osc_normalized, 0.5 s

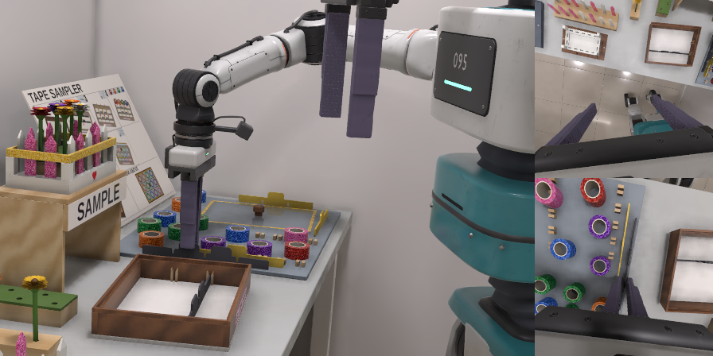R 478 -303 44, 0 0 -100, 32 95 0, 13. L 345 187 336, 0 0 -100, 0 -100 0, 128. Camera 557 1064 458, -15 -97 -21, -99 14 6

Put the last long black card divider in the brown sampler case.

[0.002, 0.001, -0.022, -0.002, 0.003, 0.004, 1.00, 0.000, 0.000, 0.000, 0.000, 0.000, 0.000, -1.00]
